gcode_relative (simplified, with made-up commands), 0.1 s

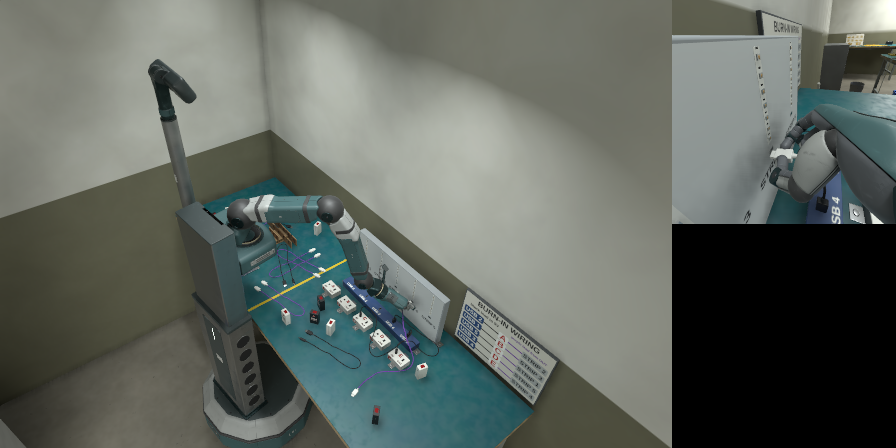R 465 -519 115, 68 -10 -72, -12 -99 3, 3, tips 17 34 106, 18 60 110, 6 46 61. Base. Camera -642 -1221 1617, 53 55 -65, 72 -69 1

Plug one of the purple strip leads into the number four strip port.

G91 G1 X1.8 Y0.2 Z-0.4 A0.3 B0.0 C-0.1 S0.0
